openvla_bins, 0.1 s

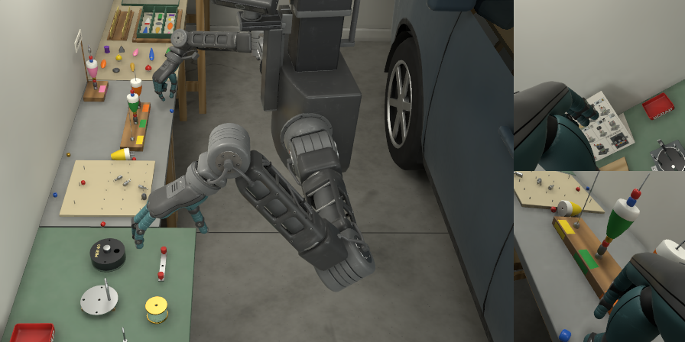R -343 -285 2354, 2 82 57, -78 37 -51, 10, tips 15 29 124, 15 64 125, 6 44 74, -10 40 66. L -158 112 1149, -3 76 65, 99 -7 14, 96, tips 15 12 123, 21 -106 124, 4 -106 125, -13 -107 122. Base. Camera 1389, 4 -76 -65

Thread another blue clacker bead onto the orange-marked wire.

128 128 131 123 129 122 30 128 128 128 128 128 128 128 128 128 128 128 128 128 128 128 128 128 128 255 128 128 128 128 128 128 128 128 128 128 128 128 128 128 128
